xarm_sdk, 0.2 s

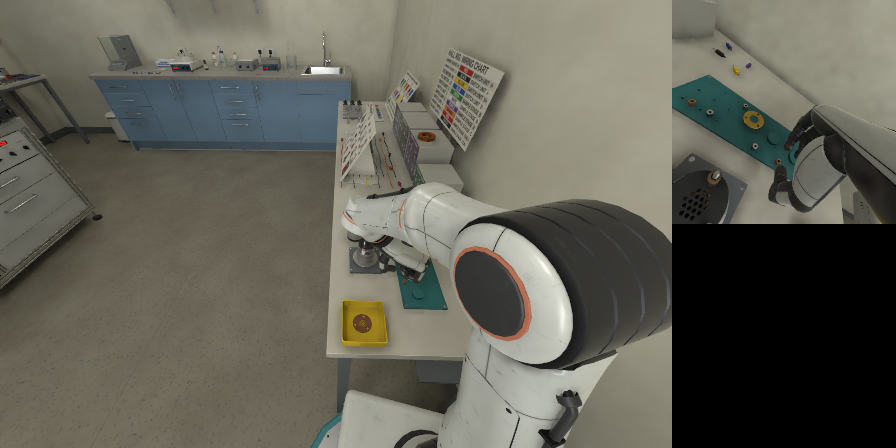R 514 81 55, 2 -3 -100, 20 -98 3, 17, tips 24 40 155, 24 94 157, 9 62 105, -14 57 94, -30 55 85. Camera 22 176 682, 72 17 -68, 23 -97 0
arm.set_servo_cartesian([514.2, 81.1, 55.1, 178.0, -0.7, 11.7])
arm.set_gripper_position(104)
arm.move_thumb(24.3, 39.7, 154.6)
arm.move_index(24.3, 93.9, 156.8)
arm.move_middle(9.2, 61.6, 105.2)
arm.move_ring(-14.5, 57.1, 94.1)
arm.move_little(-30.2, 55.3, 84.9)

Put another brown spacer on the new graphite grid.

arm.set_servo_cartesian([505.7, 68.3, 28.4, 177.7, -0.6, 11.5])
arm.set_gripper_position(107)
arm.move_thumb(24.6, 39.2, 154.7)
arm.move_index(24.3, 93.8, 156.7)
arm.move_middle(9.2, 61.5, 104.5)
arm.move_ring(-14.6, 57.2, 94.3)
arm.move_little(-29.7, 55.2, 84.8)
